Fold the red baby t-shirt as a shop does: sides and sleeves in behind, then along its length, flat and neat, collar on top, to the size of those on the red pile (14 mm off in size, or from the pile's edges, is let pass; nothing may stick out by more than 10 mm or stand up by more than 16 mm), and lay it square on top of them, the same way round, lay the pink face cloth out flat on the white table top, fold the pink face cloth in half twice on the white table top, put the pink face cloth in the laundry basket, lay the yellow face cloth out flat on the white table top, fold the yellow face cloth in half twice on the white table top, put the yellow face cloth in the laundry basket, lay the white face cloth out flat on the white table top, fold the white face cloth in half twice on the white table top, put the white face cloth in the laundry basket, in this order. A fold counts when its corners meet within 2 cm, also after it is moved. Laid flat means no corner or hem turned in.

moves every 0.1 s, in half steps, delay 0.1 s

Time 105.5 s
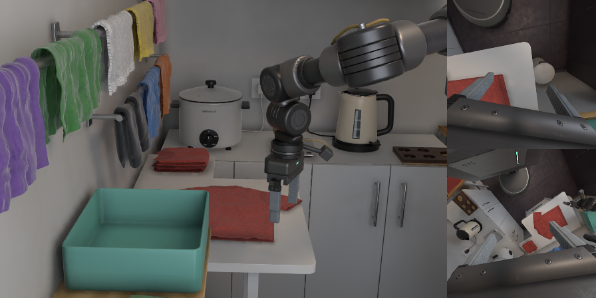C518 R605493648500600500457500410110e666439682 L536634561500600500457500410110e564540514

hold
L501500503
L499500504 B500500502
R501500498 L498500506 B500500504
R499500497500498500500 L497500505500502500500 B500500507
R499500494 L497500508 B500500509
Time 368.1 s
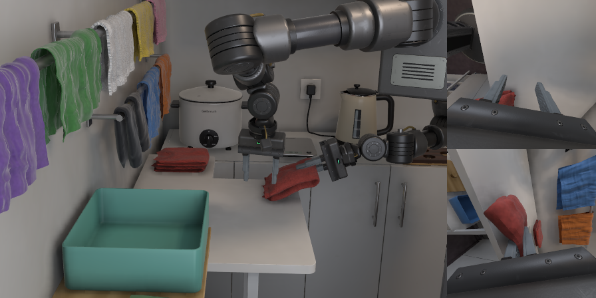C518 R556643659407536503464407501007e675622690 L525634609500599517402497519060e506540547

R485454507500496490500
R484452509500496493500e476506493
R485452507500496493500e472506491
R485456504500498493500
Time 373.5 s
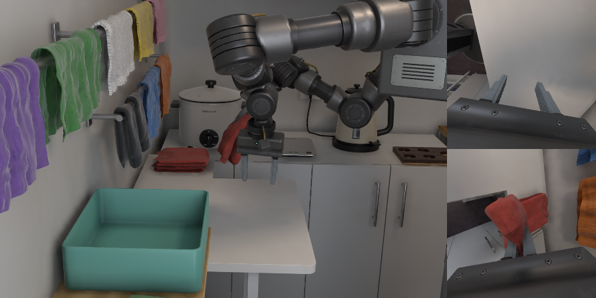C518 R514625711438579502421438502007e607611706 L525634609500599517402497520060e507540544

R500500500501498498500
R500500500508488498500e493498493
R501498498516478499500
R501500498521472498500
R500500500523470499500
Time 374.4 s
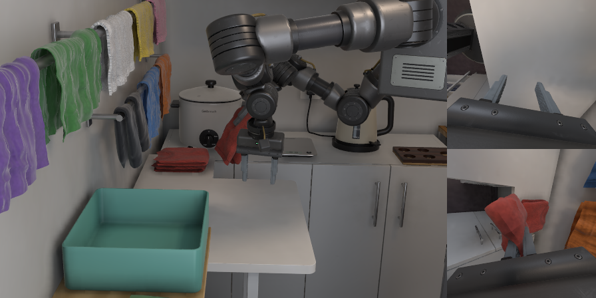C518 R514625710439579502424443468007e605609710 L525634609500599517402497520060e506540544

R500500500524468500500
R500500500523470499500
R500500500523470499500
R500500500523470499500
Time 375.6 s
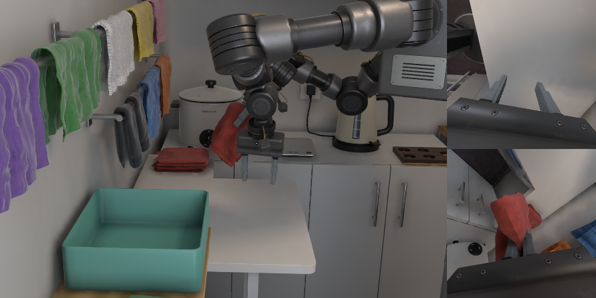C518 R513625710439579502464474410007e606603726 L525634609500599517402497520060e507540544

R500498500524470500500
R501500498524468500500
R500498500523468499500
R500500500523470499500
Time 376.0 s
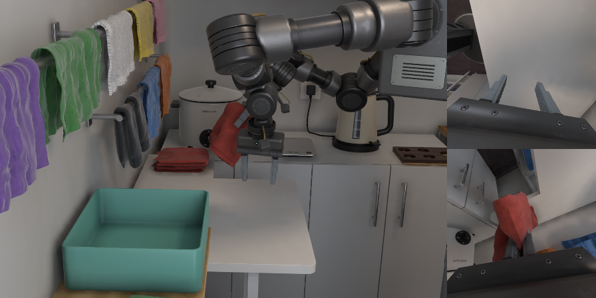C518 R514625711439579502483490402007e606601731 L525634609500599517402497520060e507540544

R500498500524470500500
R503500499524470500500
R500498500524470500500
R500498500523470499500
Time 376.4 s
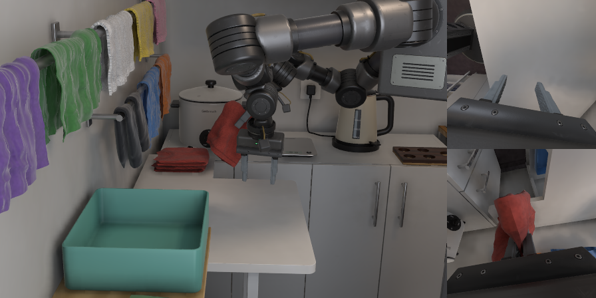C518 R514625710439579502504506400007e606599734 L525634609500599517402497520060e507540544

R500500500523468499500
R500500500523468499500
R500500500524470500500
R502500501524470500500
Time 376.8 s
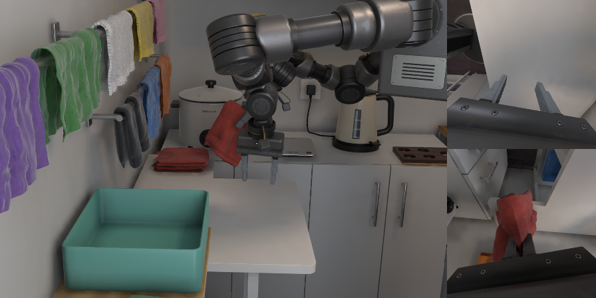C518 R513625710439579502524521405007e606596738 L525634609500599517402497520060e507540544

R502500501524470500500
R500498500523470499500
R500498500523470499500
R500500500523470499500
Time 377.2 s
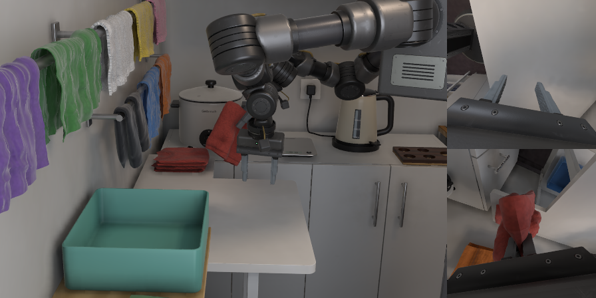C518 R514625710438579502543536417007e606594741 L525634609500599517402497520060e507540544

R501500498524468500500
R500498500524468500500
R500498500524470500500
R502500501523470499500
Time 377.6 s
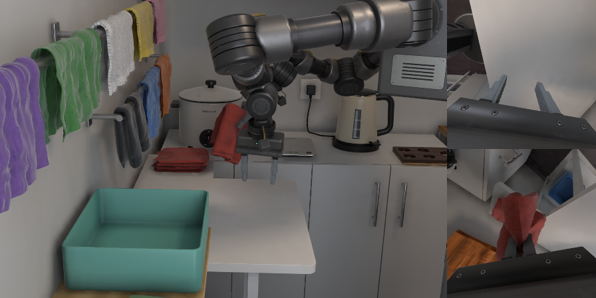C518 R513625710438579502559548434007e605591744 L525634609500599517402497520060e507540544

R500500500523470499500
R500500500524470500500
R500500500524470500500
R503500499524468500500
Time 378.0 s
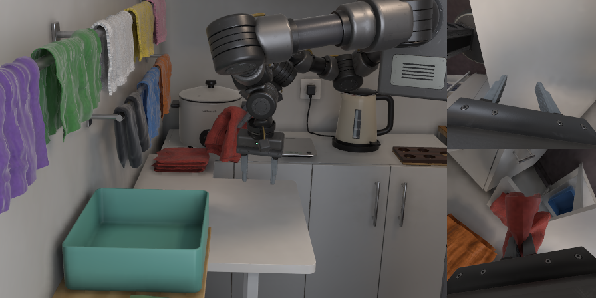C518 R513625711438579502570556456007e605588746 L525634609500599517402497520060e507540544

R500498500523470499500
R500500500523470499500
R500500500523470499500
R500500500523470499500
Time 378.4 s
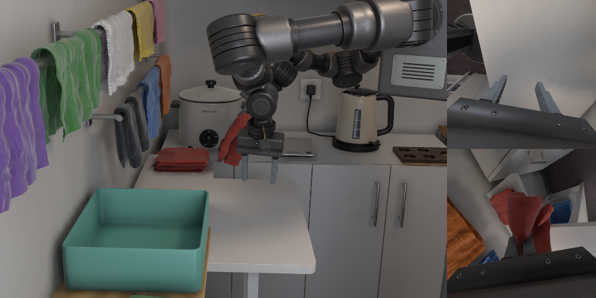C518 R514625710438579502577561480007e604586748 L525634609500599517402497520060e507540544

R501498498514480500500
hold
hold
hold
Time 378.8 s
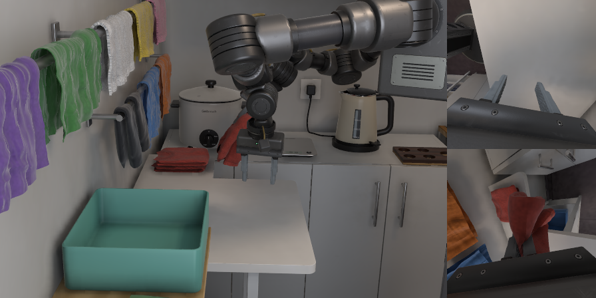C518 R514625710438579502579562498007e604584750 L525634609500599517402497520060e507540544

hold
hold
hold
hold
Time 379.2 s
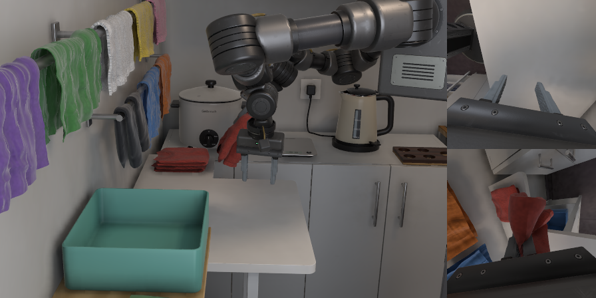C518 R514625710438579502579562497007e604584750 L525634609500599517402497520060e507540544

hold
hold
hold
hold
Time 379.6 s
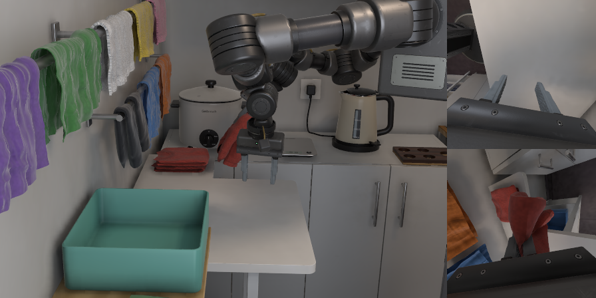C518 R514625710438579502579562497007e604584750 L525634609500599517402497520060e507540544

hold
hold
hold
hold
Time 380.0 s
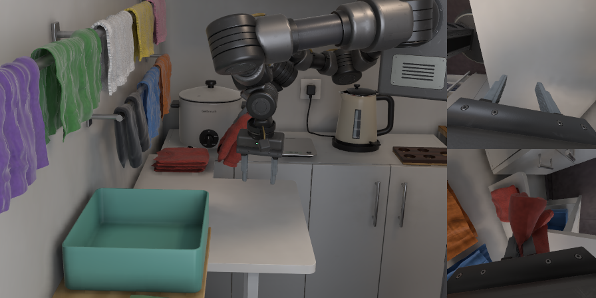C518 R514625710438579502579562497007e604584750 L525634609500599517402497520060e507540544

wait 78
R496496499502500508500 L491500523508488503500
R492494497502500518500 L480498547515478506500
R493494495501500523500 L475498561520472506500
R493492495501500523500 L474498562521470508500
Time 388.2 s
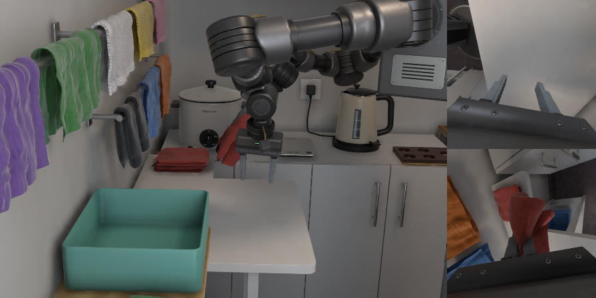C518 R513625710434575502575566498007e606586750 L523634613497598522401494513060e506541545

R492492497501500523500 L472498561521470508500e498514513
R492492494500498524500 L472498561521470508500
R492492494502500526500 L471496560521470508500
R492490494502500526500 L472496561521470508500
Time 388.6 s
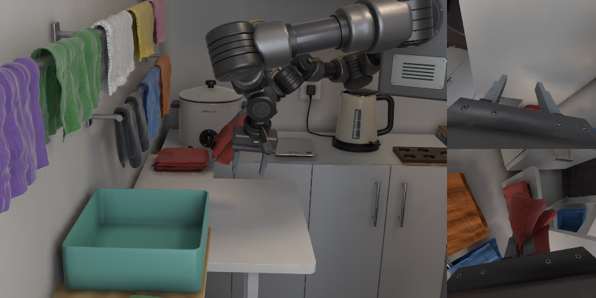C518 R511624709424565502565576498007e614589752 L518634625487593533401489492060e506544548

R492490497500500524500 L473496559521470508500
R492488497500500524500 L473496559521470508500
R493490495500500524500 L473496557521470508500
R493492495501500523500 L474496555520472506500
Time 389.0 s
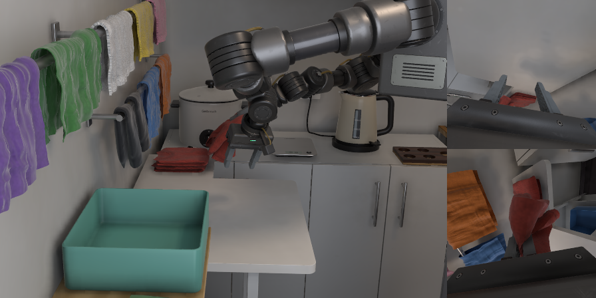C518 R510622708415552503552585499007e619591753 L512633636475587542405487470060e506549552

R496494499501500516500 L482498536514482505500
hold
hold
R500498500501502503500
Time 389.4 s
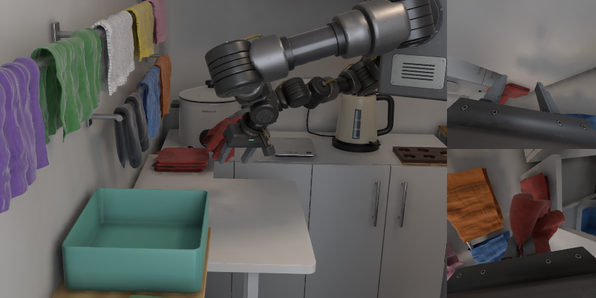C518 R509621708410543503543590499007e621593752 L509633644466582546411488457060e506554556

hold
hold
hold
hold
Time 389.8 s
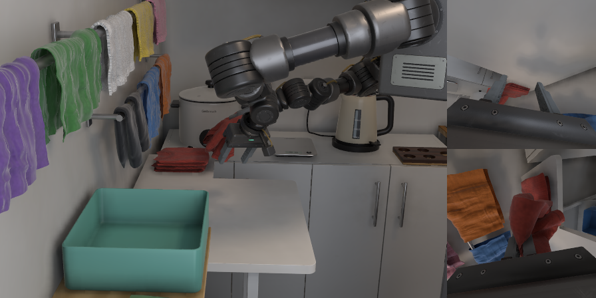C518 R509621708409542504542591499007e621594751 L509633644466582546410487457060e506554555

hold
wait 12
B502500500
B511500500
B526500500
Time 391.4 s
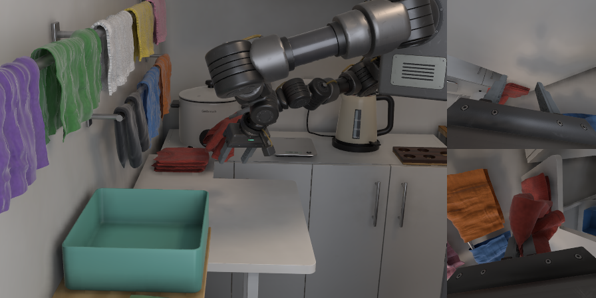C518 R509621708409542504542591499007e621594751 L509632644466582547410487457060e506554555

L495502504 B540500501
B548500501
B546500501
B537500501
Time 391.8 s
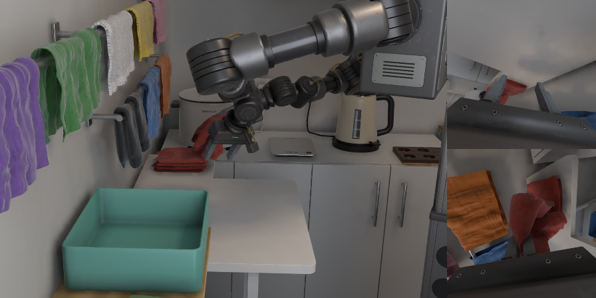C518 R496621714409542504542591499007e608594758 L496632650466582547410487457060e493554562

B521500500
hold
hold
hold
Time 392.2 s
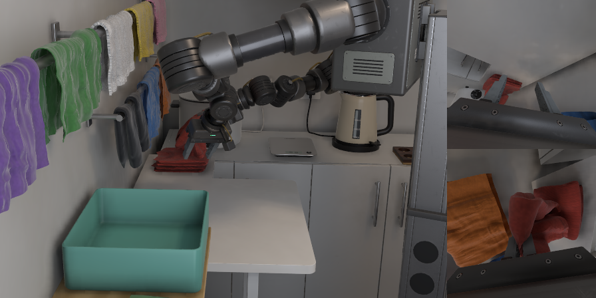C518 R484622719410543503543590499007e598594762 L484633655467582546410488457060e484554566

hold
hold
hold
hold
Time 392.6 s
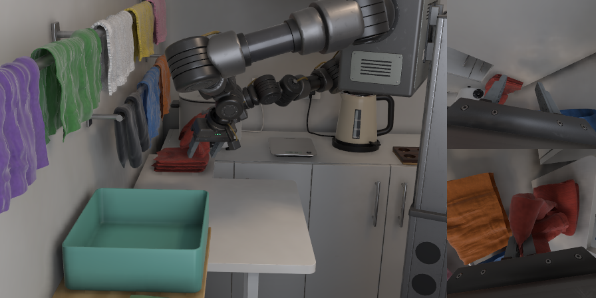C518 R487621718409542504542591499007e599594762 L486632655466582546410487457060e484554566

hold
hold
hold
hold
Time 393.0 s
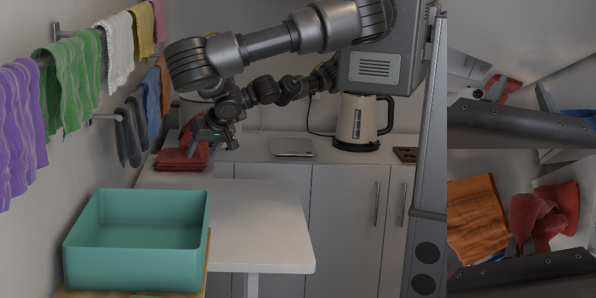C518 R487620718409542504542591499007e599594762 L487632655466582547410487457060e484554566

hold
hold
hold
R491498499500500507500
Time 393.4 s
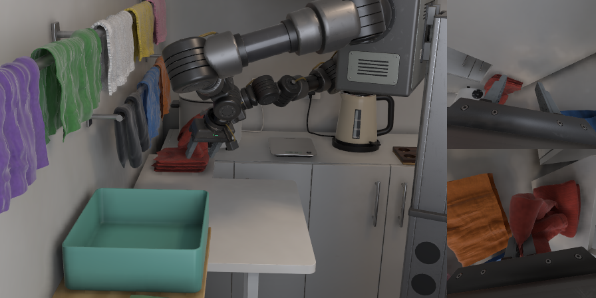C518 R486621719409542504542591499007e599594762 L486633655466582546410488457060e484554566

R478502500501500513500
R470504501500500517500
R472502502500500517500
R474502502500498517500
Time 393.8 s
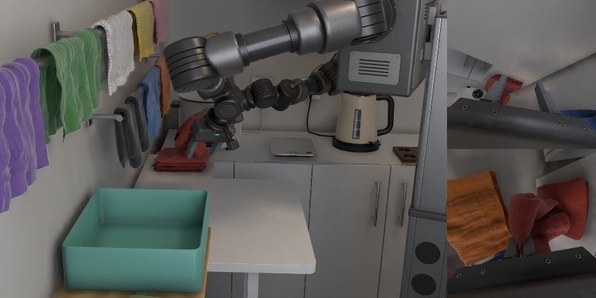C518 R483621719407536504536593499007e598596760 L486632655466582546410487457060e484554566

R476502500500498517500
R474502502500500517500
R473502501500500517500
R468504500501500516500
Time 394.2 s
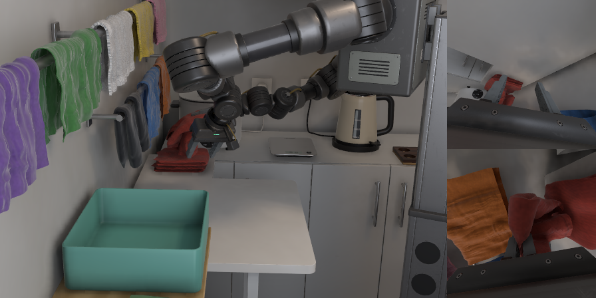C518 R478622719403525503525597499007e596598756 L486632655466582546410487457060e484554566

R467504502501500513500
R466504500501500513500
R466504503500500514500
R466506500500500514500
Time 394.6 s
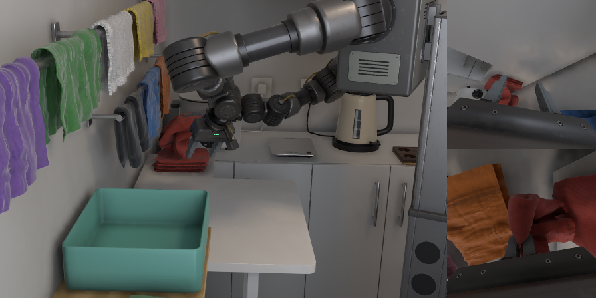C518 R471623719401516503516599500007e592600751 L486632655466582546410487457060e484554566

R466506500501500513500
R466506500501500513500
R469506503501500513500
R480504501
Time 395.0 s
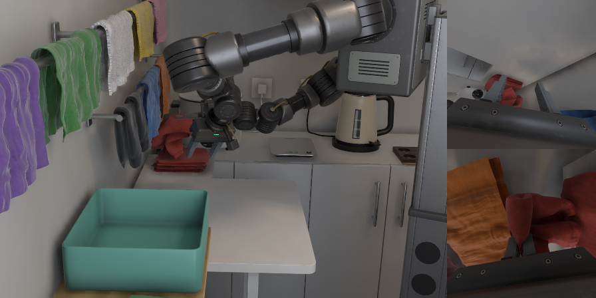C518 R464624719400507503507600500007e587601745 L486632655466582546410487457060e484554566

hold
hold
hold
hold
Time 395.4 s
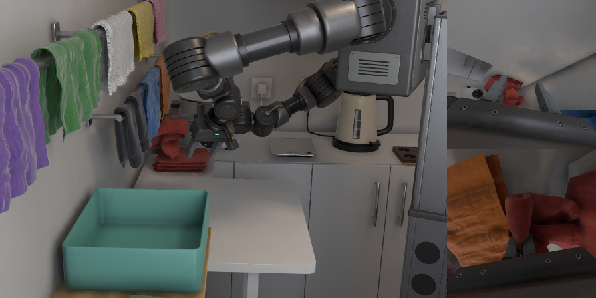C518 R462624719400504502504600500007e585602742 L486632655466582546410488457060e484554566

hold
hold
R490500500499502502500
R482500502
R476498500
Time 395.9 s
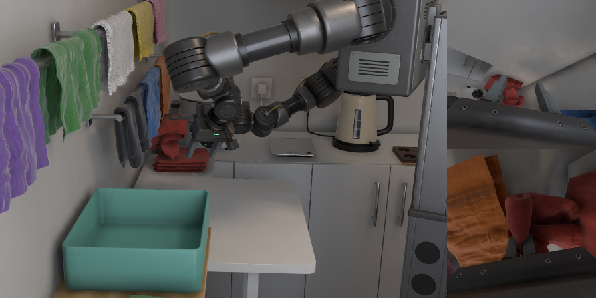C518 R461624720400504503504600500007e585602742 L486632655466582546410487457060e484554566

R474498499501500503500
R474498499
R476498500
R476498500
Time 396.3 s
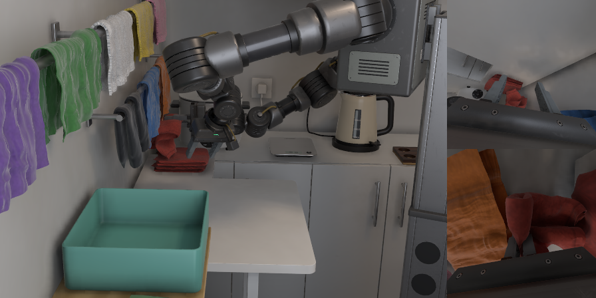C518 R456624720400502503502600500007e581601738 L486632655466582546410488457060e484554566

R477500501
R490506500
R504514501
R513520499
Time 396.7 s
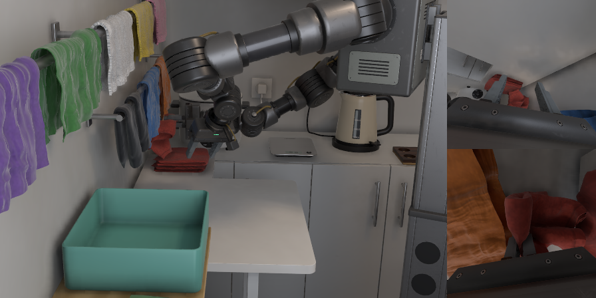C518 R452625720400502503502600500007e577600735 L486632655466582546410488457060e484554566

R514520500499500497500
R520518499499500494500
R524516500500500493500
R527516499500500493500
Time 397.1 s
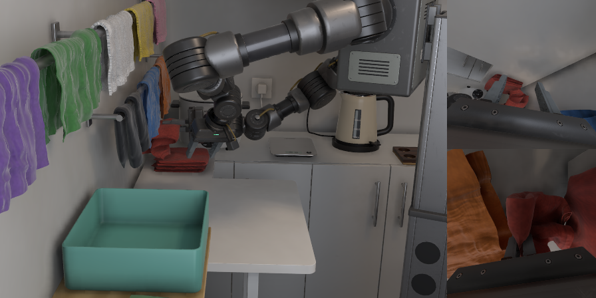C518 R456629719400505503505600499007e579601735 L486632655466582546410488457060e484554566

R527516499500500493500
R527516499500500493500e518500523
R528516498500500493500
R527516499500500493500
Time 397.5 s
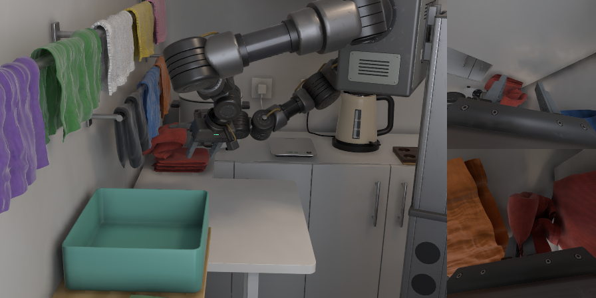C518 R461632719401510503510599499007e583602739 L486632655466582546410488457060e484554566

R526518498500500493500
R524516500499500494500
R524514500501500496500
R524516500501500496500
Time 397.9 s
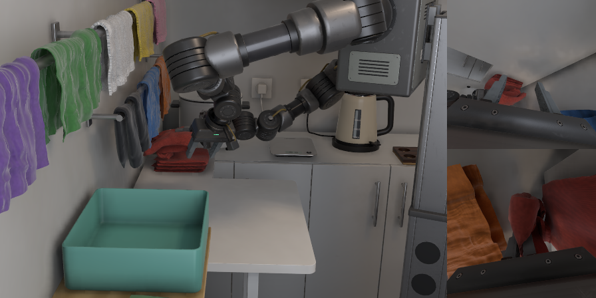C518 R466635719401515503515599499007e587603742 L486632655466582546410488457060e484554566

R524514497501500496500
R516510499
hold
R500500500
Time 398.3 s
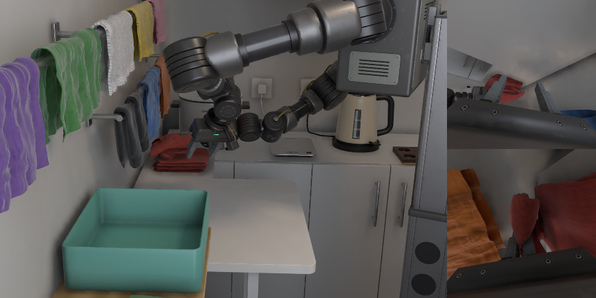C518 R470638719402517504517599500007e590604744 L486632655466582546410487457060e484554566

hold
hold
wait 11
R503490499497500493500
R507480500497500486500
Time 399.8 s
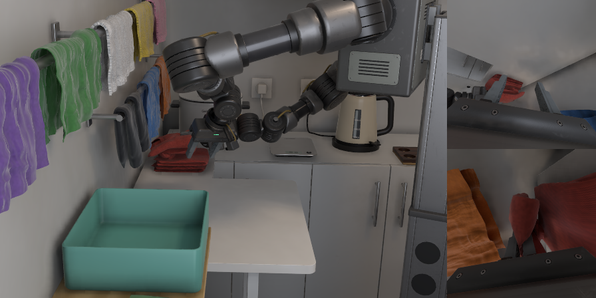C518 R470638719402517504517599500007e590604743 L486632655466582546410488457060e484554566

R509472501500500483500
R510474500500498483500
R508474498500498483500
R509472501500500483500
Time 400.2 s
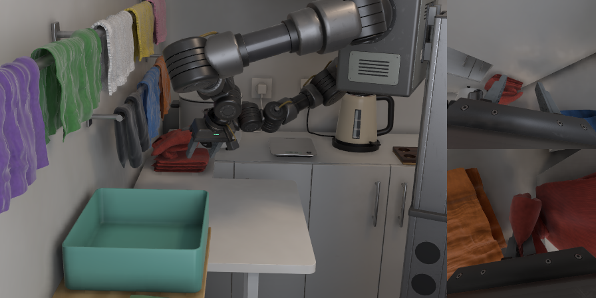C518 R471634719404527503527596499007e591601749 L486632655466582546410487457060e484554566

R504470501500500483500
R500468500499500480500
R496464499499500480500
R496464499499500480500
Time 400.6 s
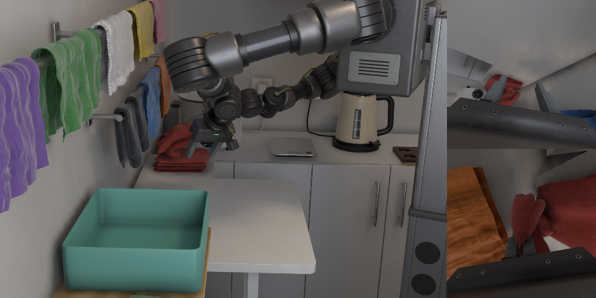C518 R472628719408538503538592498007e590596754 L486632655466582546410487457060e484554566

R497464501499500480500
R497464501499498480500
R498464499499498480500
R497466501498500482500
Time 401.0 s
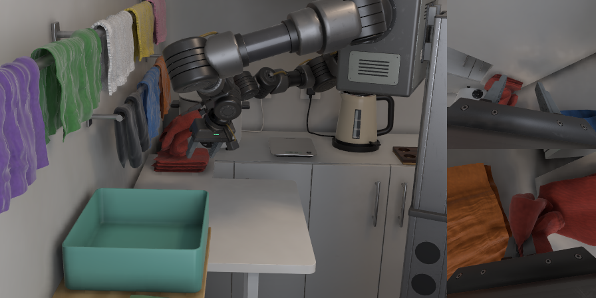C518 R471621719414550503550587498007e586591757 L486632655466582546410487457060e484554566

R498476499499500487500
hold
hold
hold
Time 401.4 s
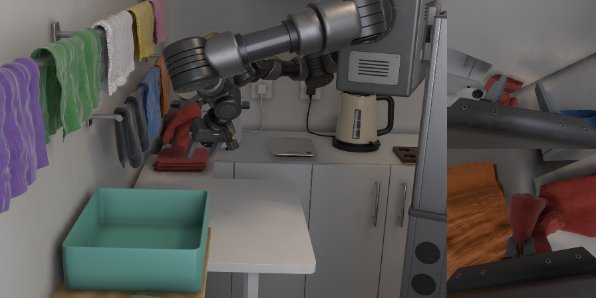C518 R471616719418557502557582498007e582588757 L486632655466582546410488457060e484554566

hold
hold
hold
hold
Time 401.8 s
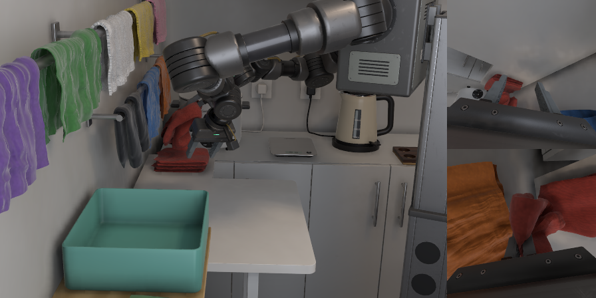C518 R471616719418557502557582498007e582588757 L486632655466582546410487457060e484554566

hold
hold
hold
hold
